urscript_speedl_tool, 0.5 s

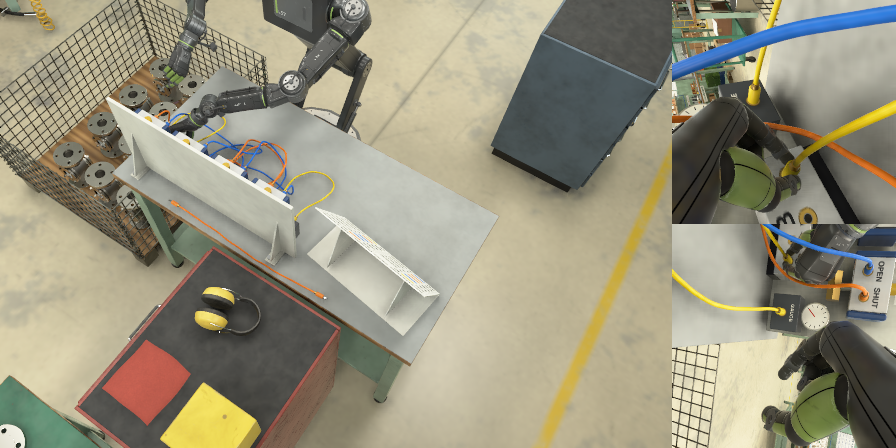R -568 1616 1472, -73 67 -15, 21 0 -98, 17, tips 15 24 124, 15 70 125, 7 43 74, -10 40 66, -22 39 60. L -507 1690 1200, -21 70 -69, 89 -16 -43, 3, tips 13 -33 125, 16 -57 126, 7 -45 62, -10 -43 56, -22 -42 51. Base. Camera 2550, 3 88 48, 100 -3 0

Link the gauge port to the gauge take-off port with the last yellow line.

speedl(in_tool([0.000, 0.000, 0.000, 0.00, 0.00, 0.00]), a=5) # right
rq_move(209) # right
set_thumb([0.000, 0.000, 0.000]) # right
set_index([0.000, 0.000, 0.000]) # right
set_middle([0.000, 0.000, 0.000]) # right
set_ring([0.000, 0.000, 0.000]) # right
set_little([0.000, 0.000, 0.000]) # right
speedl(in_tool([-0.005, -0.001, 0.001, 0.02, 0.00, 0.02]), a=5) # left
rq_move(208) # left
set_thumb([-0.002, 0.048, 0.008]) # left
set_index([-0.007, -0.055, 0.009]) # left
set_middle([0.000, 0.002, 0.017]) # left
set_ring([0.001, 0.004, 0.014]) # left
set_little([0.001, 0.004, 0.013]) # left
set_base([-0.001, 0.000, 0.000])
